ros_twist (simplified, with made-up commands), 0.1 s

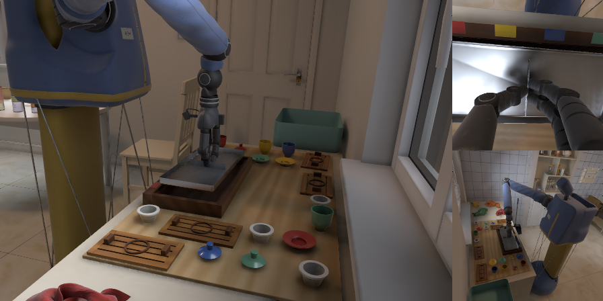R 522 -269 96, 0 2 -100, 8 100 2, 0, tips 0 -10 176, 15 9 177, -15 9 178. Base. Camera 761 -1347 475, -16 94 -30, 98 18 4

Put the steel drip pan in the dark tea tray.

twist: {linear: {x: 0.002, y: -0.002, z: -0.099}, angular: {x: 0.13, y: -0.04, z: 0.04}}
gripper: {position: 0.000}
thumb: {thumb_x: 0.000, thumb_y: 0.000, thumb_z: 0.000}
index: {index_x: 0.000, index_y: 0.000, index_z: 0.000}
middle: {middle_x: 0.000, middle_y: 0.000, middle_z: 0.000}
cmd_vel: {linear: {x: 0.000, y: 0.000}, angular: {z: 0.00}}
